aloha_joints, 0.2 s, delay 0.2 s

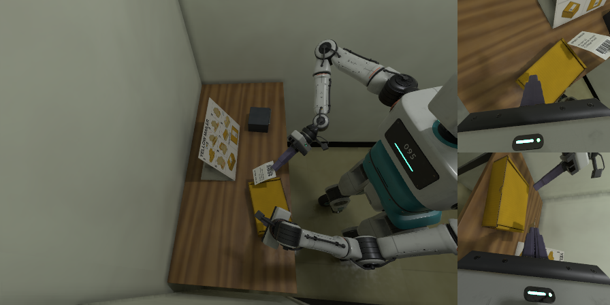R joints 88 66 -121 135 -13 -43 21, 492 -145 175, 81 43 -41, 47 -3 88, 0. L joints 47 -2 -14 76 31 -106 -9, 583 55 128, 15 -39 -91, -57 -79 24, 0. Torso joints 392. Base. Camera 660 260 1061, 2 -51 -86, -98 15 -11
[0.821, -0.029, -0.243, 1.333, 0.537, -1.843, -0.150, 0.00, 1.529, 1.146, -2.103, 2.357, -0.219, -0.748, 0.364, 0.00, 0.392, 0.000, 0.000, 0.000]

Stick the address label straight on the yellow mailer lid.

[0.821, -0.029, -0.243, 1.333, 0.538, -1.844, -0.149, 0.00, 1.509, 0.813, -2.041, 2.267, -0.118, -0.913, 0.394, 0.00, 0.391, 0.000, 0.000, 0.000]
